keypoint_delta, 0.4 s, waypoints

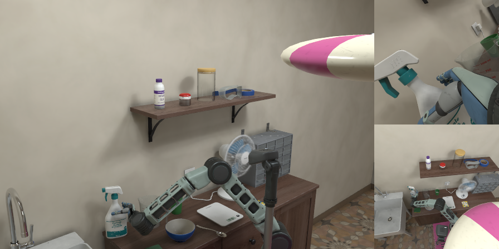R -337 849 1573, -93 15 34, 35 -1 94, 81, tips 12 -11 103, 17 88 104, 3 90 105, -11 90 102, -24 88 86. Camera 1799, 0 25 97, 100 0 0

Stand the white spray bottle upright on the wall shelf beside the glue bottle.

R504521529513518436465519447t500499500i500501499m500500500
